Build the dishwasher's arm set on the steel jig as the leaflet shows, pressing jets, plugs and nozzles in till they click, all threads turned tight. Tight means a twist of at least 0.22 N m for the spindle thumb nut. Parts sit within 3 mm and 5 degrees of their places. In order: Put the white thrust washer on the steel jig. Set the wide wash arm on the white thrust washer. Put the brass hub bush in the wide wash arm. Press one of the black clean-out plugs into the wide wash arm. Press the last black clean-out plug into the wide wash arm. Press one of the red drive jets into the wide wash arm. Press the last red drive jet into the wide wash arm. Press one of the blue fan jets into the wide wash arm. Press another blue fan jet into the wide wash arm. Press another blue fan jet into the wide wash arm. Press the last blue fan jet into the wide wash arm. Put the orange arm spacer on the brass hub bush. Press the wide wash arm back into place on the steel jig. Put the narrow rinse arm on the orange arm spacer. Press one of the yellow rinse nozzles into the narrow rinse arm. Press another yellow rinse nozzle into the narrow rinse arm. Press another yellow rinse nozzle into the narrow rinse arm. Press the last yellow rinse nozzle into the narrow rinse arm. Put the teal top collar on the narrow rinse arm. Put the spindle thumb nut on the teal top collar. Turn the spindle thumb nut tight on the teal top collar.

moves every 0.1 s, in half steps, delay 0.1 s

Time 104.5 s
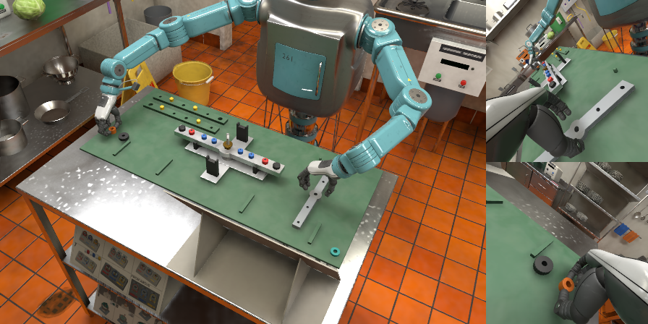C544 R389741537510599494450500413009t517529607i518563608m507544568e441684615 L560732462500600500586500449050t515486625i521421626m504421626e627681498

R575458475m500500497
R601456466
R614458463m500500497
R619460462
R623460461
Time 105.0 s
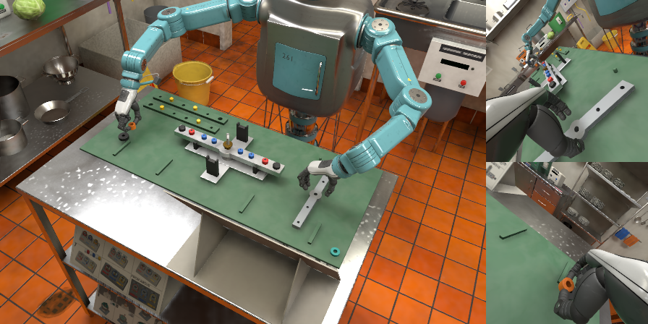C544 R412730529510599494450500413009t517530607i518563608m507544564e438679623 L560732462500600500586500449050t515486625i521421626m504421626e627681498

R623462461500498498500t502511495m500501499
R621464458e503492466
R621466458e506490454
R623468461
R623468461
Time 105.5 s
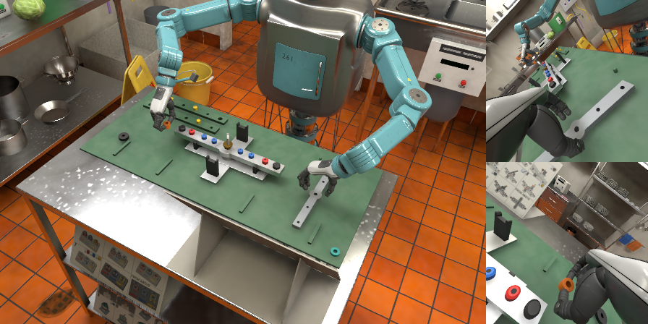C544 R444720519510599494450500413009t517529607i518563608m507545563e439677617 L560732462500600500586500449050t515486625i521421626m504421626e627681498

R621468458
R621472458
R623474461e534490417
R616478463
R601482466
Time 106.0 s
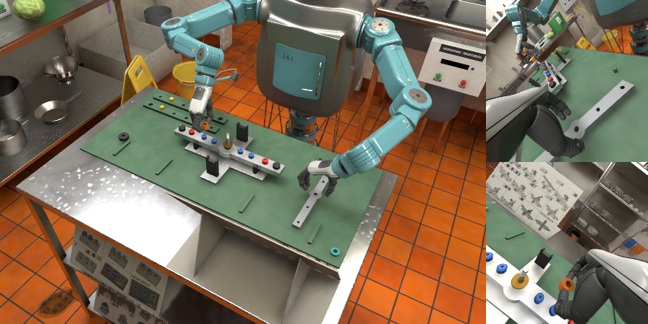C544 R477712508510599494450500413009t517529607i518563608m507545563e445677597 L560732462500600500586500449050t515486625i521421626m504421626e627681498

R577494474
R550506484
R526510493
R509506498
hold
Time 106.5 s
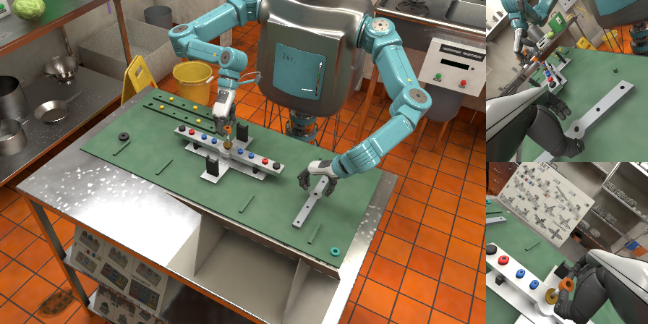C544 R492712503510599494450500413009t517529607i518563608m507545563e453677584 L560732462500600500586500449050t515486625i521421626m504421626e627681498

hold
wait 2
R500504498502500498500
R500508498505500497500
R500512498504500499500
R498514500
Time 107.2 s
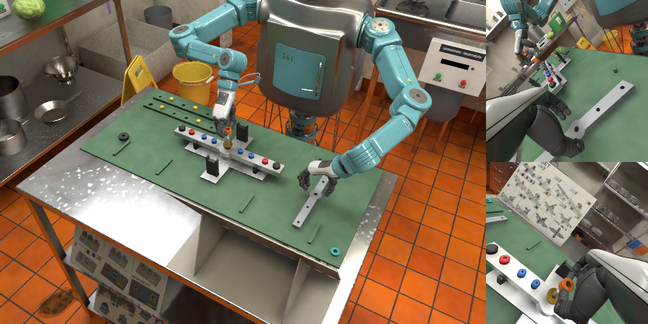C544 R492713503512599496450503413009t517529607i518563608m507545563e454677584 L560732462500600500586500449050t515486625i521421626m504421626e627681498

R500512500
R500512502
hold
hold
hold
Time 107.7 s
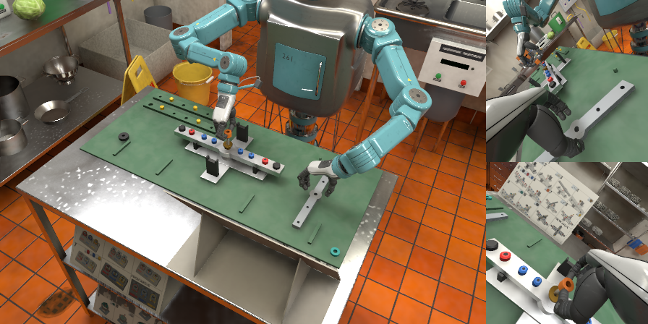C544 R492716503511599497450503413009t517529607i518563608m507545563e454679584 L560732462500600500586500449050t515486625i521421626m504421626e627681498

R500518500t502513493i503486493 L500516500t500495500i500505500m500505500
R500538500t502514492 L498530500
R498548500e501518506 L498532502t500495500i500505500m500505500
R500548500i502485493e501516504 L500526502t500496500i500506500m500506500
R500536498t502513493i501485492 L502514500t500496500i500506500m500506500
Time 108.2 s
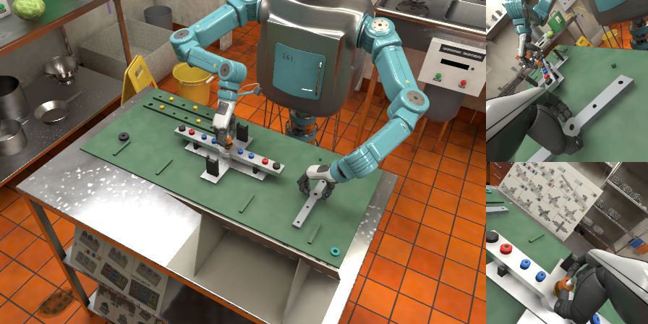C544 R492723503511599497450503413009t517530606i520563608m507545563e454682585 L560737462500600500586500449040t515481625i521426626m504426626e626684498

R500526498 Lt500496500i500506500m500506500
R500524500 Lt500495500i500506500m500506500
Lt500499500i500502500m500501500
Lt500490498i500507498m500503498
Lt501479494i499512496m500506497
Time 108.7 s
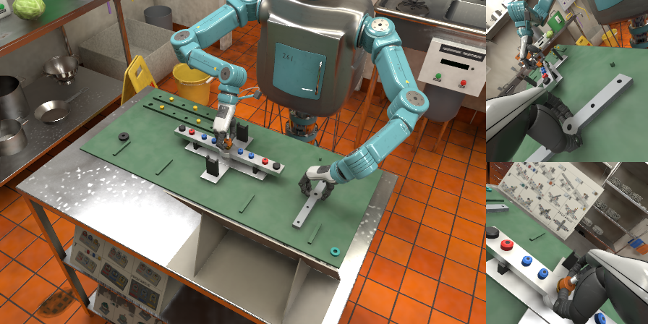C544 R492726503511599495450502413009t518530606i518563608m507545563e454683585 L560738462500600500586500449032t515479625i521432626m504432626e626684499

Lt502473491i499517494m500509496
Lt502474492i499516495
Lt502477493i500515495m500509497
L498502498t501482496i500512497m500507498
hold
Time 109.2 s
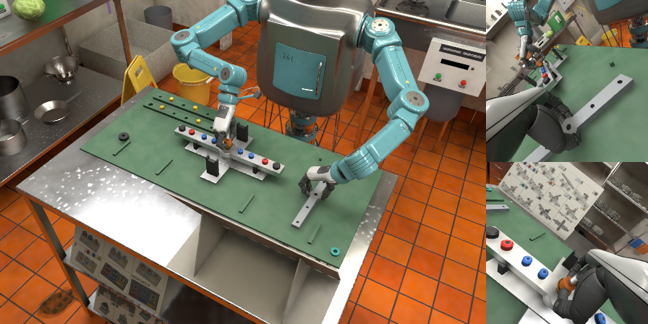C544 R492726503511599495450502413009t518530606i518563608m507545563e454683586 L560738462500600500586500449028t515476624i521434625m504433625e626684499

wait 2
L497504495
hold
Lt501480495i499513496m501508498
Lt501477493i499514495
Lt502475492i499516495m500509497
Lt502473492i499517495m500510497
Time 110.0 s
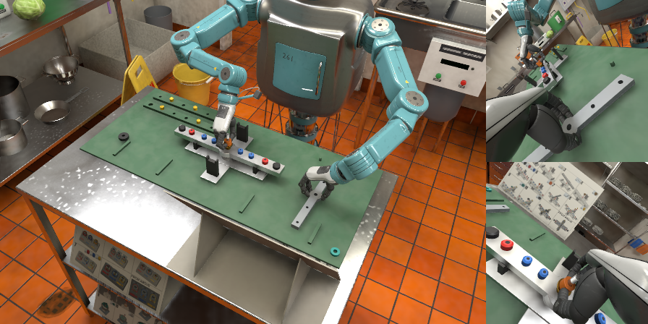C544 R492726503511599495450502413009t518530606i518563608m507545563e454683586 L560738462500600500586500449028t516476624i522434625m504433625e625684498

R500514500t500507497i501492497
R500508498t501500500i500499500 Lt502474492
R500504498t500499500i500501500
Rt500498500i500502500
Rt499497500i499503500
Rt499497500i499503501
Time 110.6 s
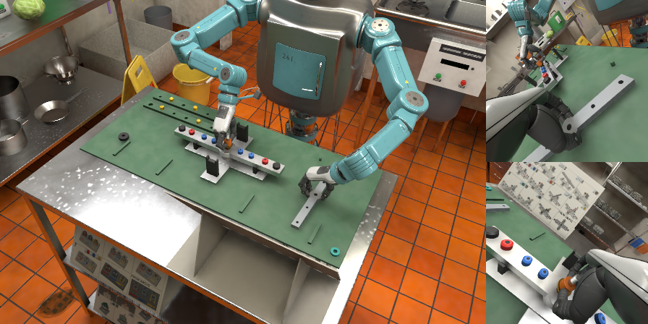C544 R492726503511599496450502413011t519528606i518564607m507545563e454683585 L560738462500600500586500449028t516476624i522434626m504433625e625684498

R500490500t498491501i498511501m500499504
R500468500t497487502i498518501m500499506
R505454497t498487504i498517504m500500507
R514458491i499508504m500500506
R531482480503500505500t500497503i500501503m499500505
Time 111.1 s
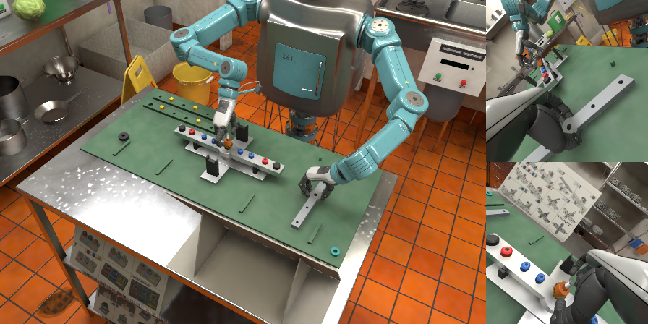C544 R493719503511599496450503413035t515514609i515582610m507544569e454681584 L560738462500600500586500449028t516476624i522434626m504433626e625684498

R556518467504500511500t500500501i500498501m499499504
R568548461505500515500m500500502e564508440
R560564466503500515500m500500501e564514450
R540560476502500511500
R519550490
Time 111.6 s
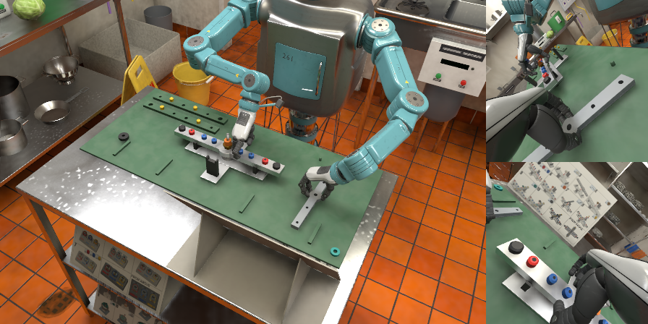C544 R506727495501600500450501413035t516513611i515581612m506544574e467681572 L560738462500600500586500449028t516476624i522434626m504433626e625684498

R505532497
R500514500
hold
R498506502m500500502
hold
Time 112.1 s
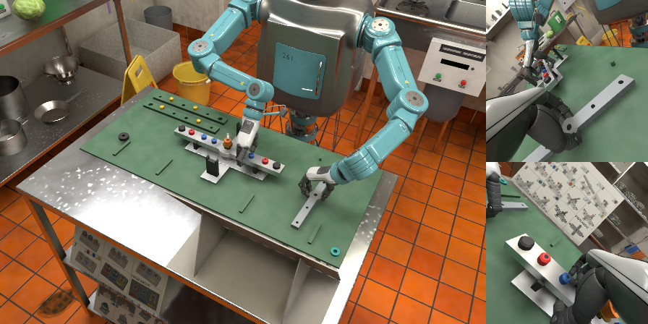C544 R508733494500600500450500413035t516513611i515581612m506543573e470684571 L560738462500600500586500449028t516476624i522434626m504433626e625684499

hold
Rt500503497i500497496
Rt501505496i501495496m500500501
hold
Rt501504498i501496499
Rt501505499i501496499
Ri500495500
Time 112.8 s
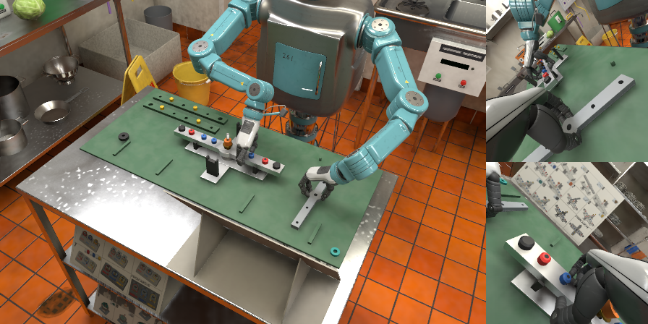C544 R508733494500600500451500413027t516518607i516576608m506543574e471684571 L560738462500600500586500449028t516476624i522434626m504433626e625684499

Rt500503500i500495500
Rt500498500i499500500
Rt500502499i501497498m500500499
Rt500506498i501493497m500500497
R498504502500500500500t500510498i501491497m500500497
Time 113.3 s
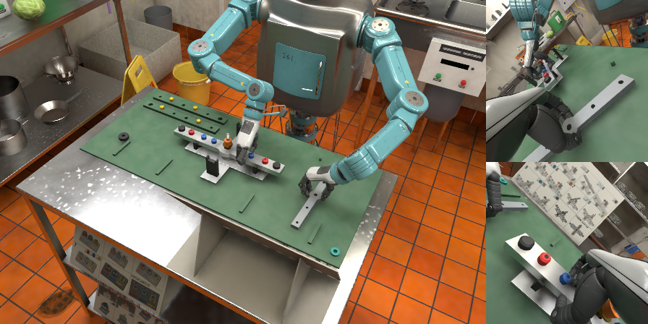C544 R508733494500600500450500413022t517520606i517572607m506543573e471684571 L560738462500600500586500449028t516476624i522434626m504433626e625684499

Rm500500497
Rt501511497i502490497m500500497
R498502500m500500497
Rm500500497
R500502498m500500497
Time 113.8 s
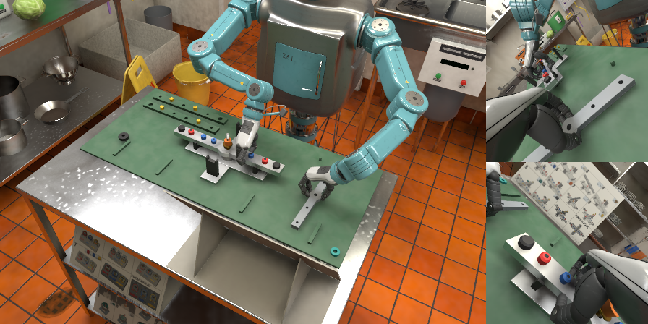C544 R507733494500600500451500413021t517521606i517572607m506544568e470684571 L560738462500600500586500449028t516476624i522434626m504433626e625684499

R503502497
R503502495m500500497
hold
R505502497
Rm500501499
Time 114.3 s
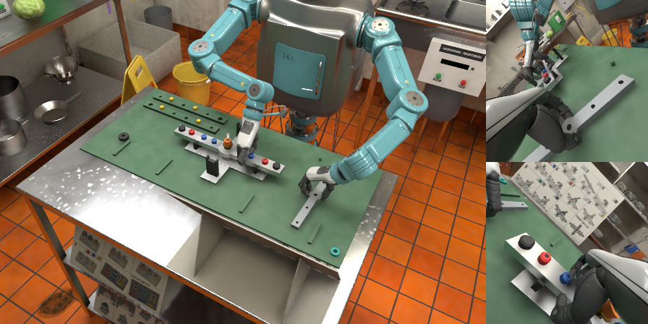C544 R508733494500600500450500413021t517521606i517572607m506544564e471684571 L560738462500600500586500449028t516477624i522435626m504433626e625684499

R504502499
R502502500
R500502502
R498502502
hold
R496502499
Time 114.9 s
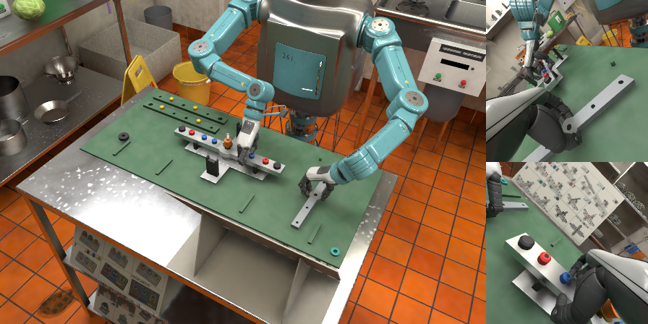C544 R508733494500600500451500413022t517521606i518572607m506545563e471685571 L560738462500600500586500449028t516476624i522434626m504433626e625684499

R498502498
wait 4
R500502498
R502502498
hold
R502502498
R505502497
hold
hold
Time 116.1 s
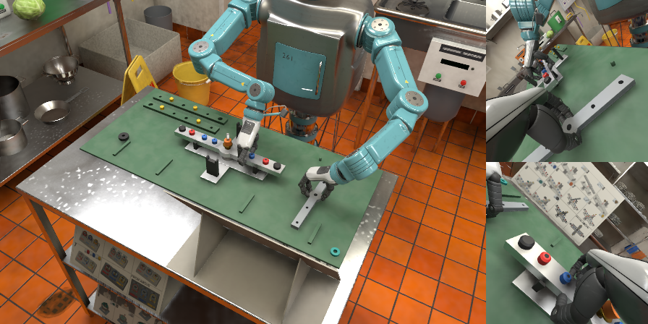C544 R508733494500600500450500413022t517521606i517572607m506545563e471685570 L560738462500600500586500449028t516477624i522435626m504433626e625684499

Lt501474492i498517494m501509496
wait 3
R502502498
hold
R504502499
hold
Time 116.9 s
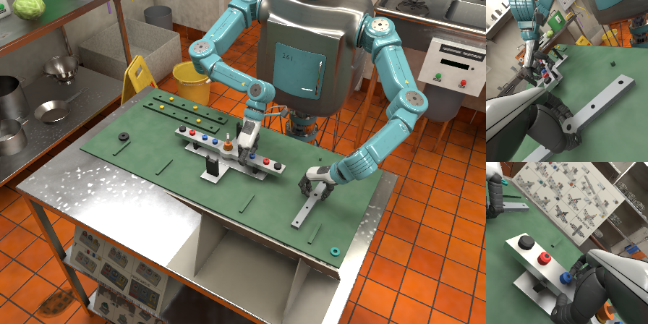C544 R509733494500600500450500413022t517521606i517572607m506545563e471685570 L560738462500600500586500449028t516477624i521434625m505433625e625684499

hold
R502502498
hold
hold
hold
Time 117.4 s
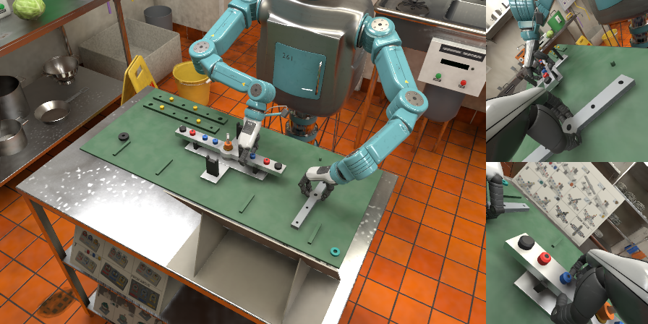C544 R509733494500600500450500413022t517521606i517572607m506545563e472685570 L560738462500600500586500449028t516477624i521435625m505433625e625684499

R503502497
hold
hold
Rt501507498i501492498 L493482503
R500504498t500503499i500497499 L481458510
Rt500499500i500501500 L451438526
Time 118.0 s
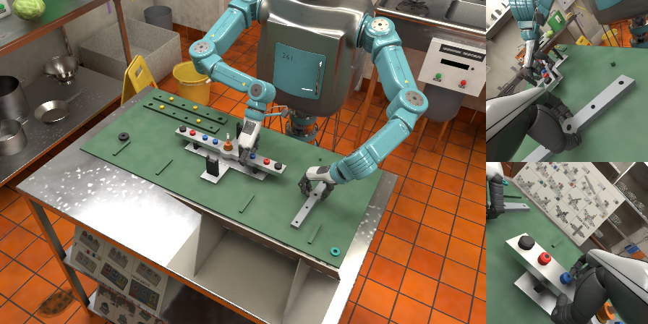C544 R509733494500600500450500413022t516521606i517572607m506545563e472685570 L560737462500600500586500449028t515477624i521435625m505433625e625684498

R500500498t500498500 L425432545t502476493i499515495m500508497
R500478498t500497500i500502500 L406438558t502474492i499517494m500509497e465476492
R497448503500498500500t499497500i500502500 L398446564500498500500e453476492
R484418519500490500500t499495502i499506501m500500502 L396454566e442480496
R465404538500480500500t499494505i499507505m500499506 L394458567t503474492m501510497e433482500
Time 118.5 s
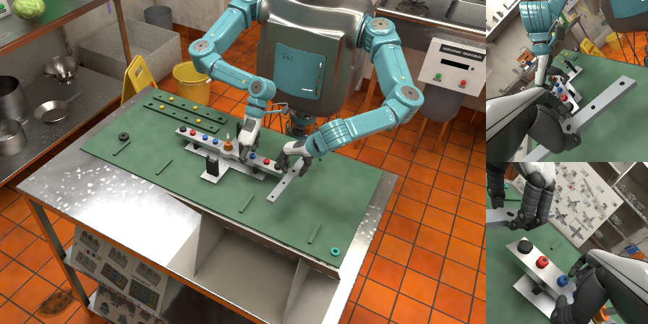C544 R509728494500600500451500413026t516519606i517574607m506545563e471682570 L540721474500600500586500449028t514476624i521435625m504433625e618678497

R443424566500470500500i499505504m500498507 L392460567e425482505
R426460588502462500500m500499507 L392464567e418482509
R418494599502456500500m500500505 L392468567500498502500e415480515
R415516600500454500500 L394470567e413478522
R417534601500454498500m500501502 L405478560
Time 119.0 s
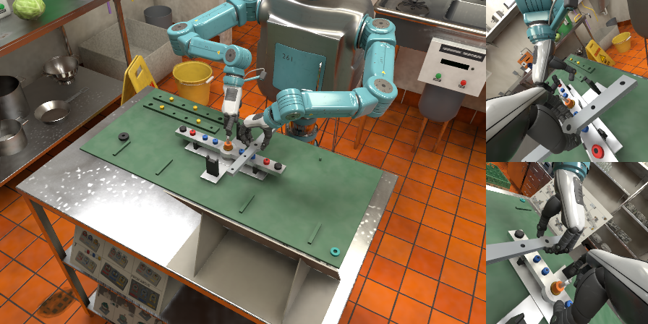C544 R494713511500600500478500403034t515513611i516581612m506543572e450676589 L511711491500600500587500450028t514476624i521435625m505433626e597673498

R418544599502454498500m500500501 L420484550
R420554595502456500500m500500501 L443496535
R423558592500462500500 L467502522
R433556582500472498500 L486504509
R445550566502480500500 Lt504474492
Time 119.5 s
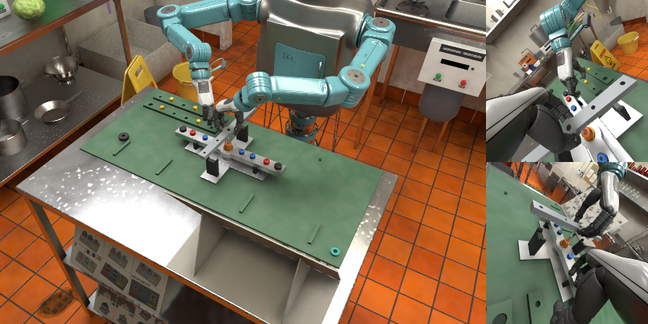C544 R473725537500600500517500401034t515513611i516581612m506543574e438677627 L493708503500600500587500450028t514476624i521435625m505433626e581670505

R464544543502488500500
R480534524
R492518510
R498506502
hold
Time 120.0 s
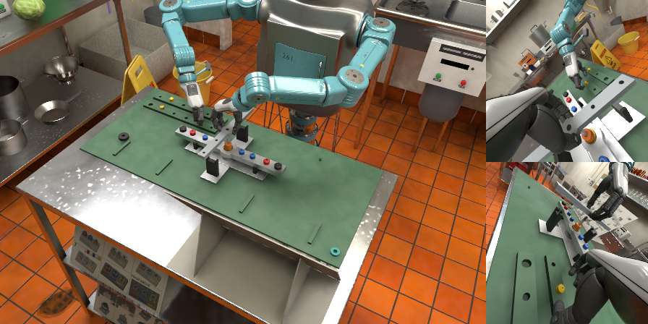C544 R464735548500600500527500404034t515513611i516581612m506543574e438677639 L492708503499600500587500450028t515477624i521435625m505433626e580670505

hold
R500500500
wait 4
L502498502
hold
hold
hold
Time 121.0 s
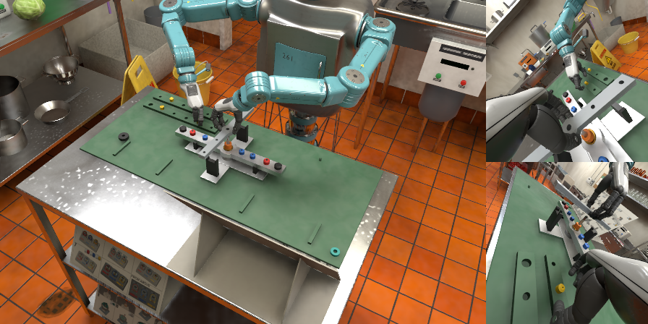C544 R464735548500600500527500404034t515513611i516581612m506543574e438677639 L493708504499600500587500450028t515477624i521435625m505433626e581670505

L502504502500494500500
L503508507498488502500
L501512504t504473491
L500512502
L500512500
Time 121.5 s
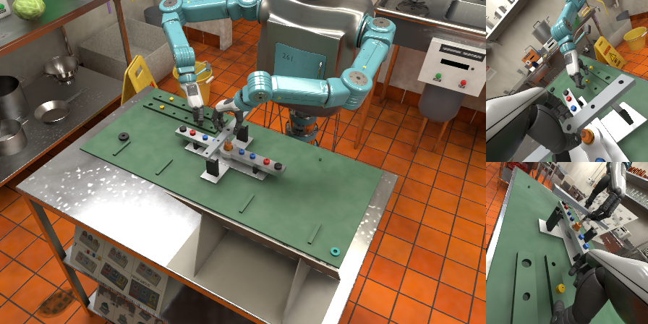C544 R464735548500600500527500404034t515513611i516581612m506543574e438677639 L493710504499600498589500455028t516476624i521434625m505433626e583671504

L500510502
L502506502
hold
hold
R502508502t501505495i501495496 L500504500500502500500t504472491i499518494m500510496
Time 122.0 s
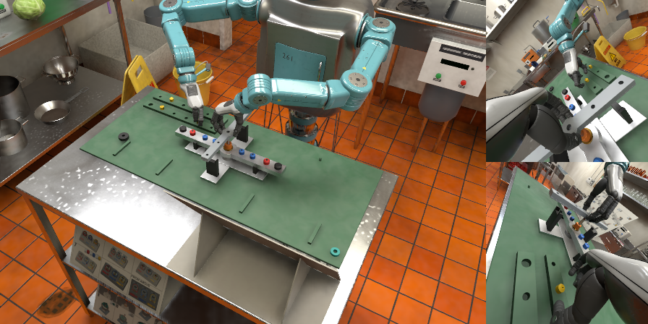C544 R464735547500600500527500404034t515513611i516581612m506543574e438677639 L493712504499600498589500455028t516476624i521434625m505433626e583672504

R502516502 L500508500500506500500t504471491i499518493
R502520500i500496497 L500520502
R500516500t500504499i500497499 L500532502
R500510500t500505500i500495500 L502536500
R500504500498502500500i501495500 L500528500
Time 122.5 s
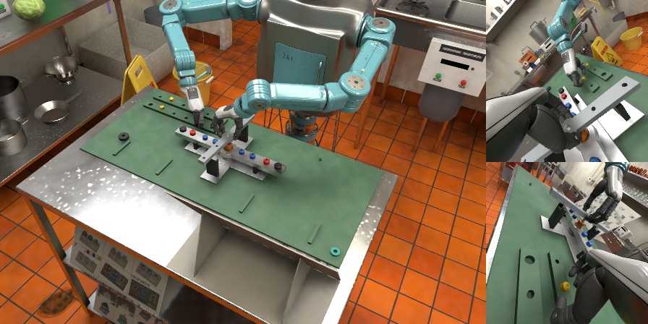C544 R464739548500600500527500404025t516519606i516575608m506543574e438678639 L493717505499600498588500452026t518476624i521436625m505433625e583675504

R500500500t501503500i501495500 L500516500
R498500500500500500500i501495500 Lt501472491i499516495
Ri500495500
Rt500503500i500495500
Rt500504500i500495500
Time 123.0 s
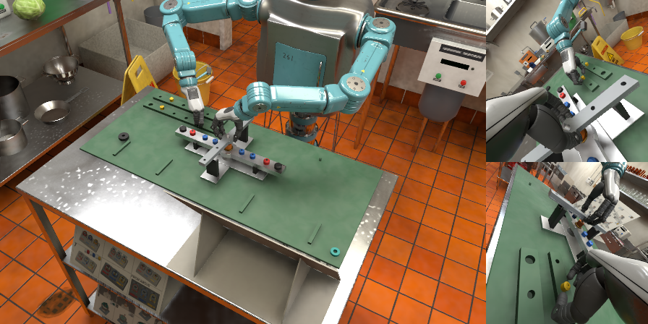C544 R464739548500600500526500404017t517523607i517567608m506543574e438678639 L493718505498600498588501453026t518476624i521436625m505434625e583676504

Ri501495500
Rt501504500i501495500 Lt500472491
Rt501504500i501495500
Rt500504500i500495500
Rt500504500i500495500
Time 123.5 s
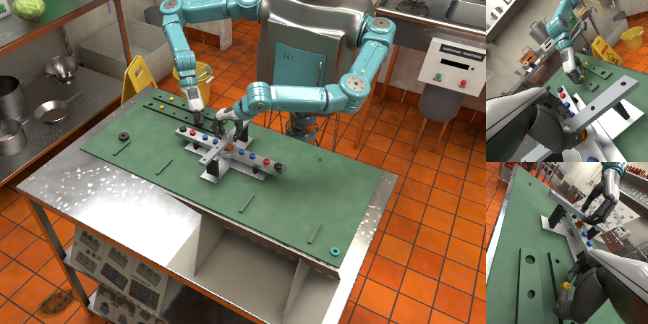C544 R464739548500600500526500404007t518529607i519559608m506543574e438678639 L493718505498600498588501453026t517476624i521436625m505434625e583676504

Rt500504500i500495500
Rt500501498i500497498
Rt501507496i502492495m500500497 Lt499472491
Rt502513493i503487491
Rt501514493i503486490m500500497
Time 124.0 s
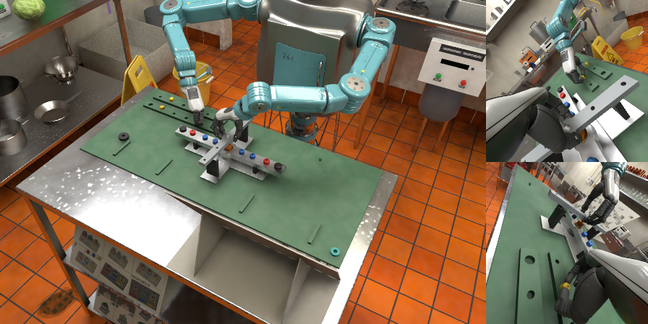C544 R464739548500600500526500404003t518532606i519557608m506543573e438678639 L493718505498600498588501453026t517476624i521436625m505434625e583676504

Rt501509495i502488492m500500497
Rt500505497i502492495m500500497
Rt500504497m500500497
Rm500500497
R498504500m500500497
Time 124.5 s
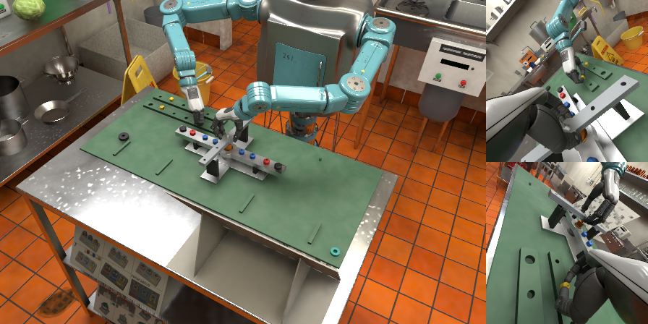C544 R464739548500600500526500404003t518533606i519558609m506544568e438678639 L493718505498600498588501453026t517476624i521436625m505434625e583676504

Lt498472491
Ri501491494m500500497 L500516498
Rt500506497i501489493
Rt500507496i501488492m500501498
Rt501509495i503486491
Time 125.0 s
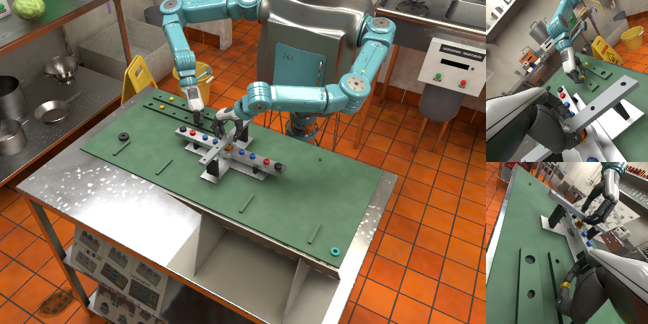C544 R464739548500600500526500404003t518533606i518558609m506544564e438678639 L493718505498600498588501453026t517476624i521436625m505433625e583676504

Rt501511494i504484490m500501499 L500508498e500496498
Rt501512493i504484489e498494498 L500496498e501490496
L500490498
Rt501512494
hold
